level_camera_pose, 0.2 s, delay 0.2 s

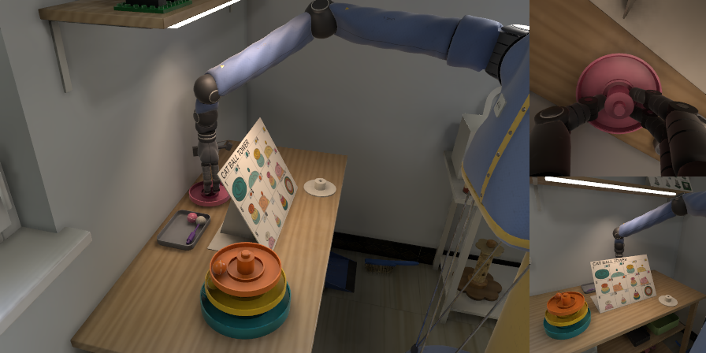R -176 776 1279, 0 100 1, 28 1 -96, 32, tips 0 -28 176, 15 26 178, -15 27 177. Camera 827, 1 50 87, 100 -2 0
R456694570500600501528501404032t500500500i500500500m500500500

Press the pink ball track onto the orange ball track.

R453678559498600501522502403017t500521493i500483495m500484495
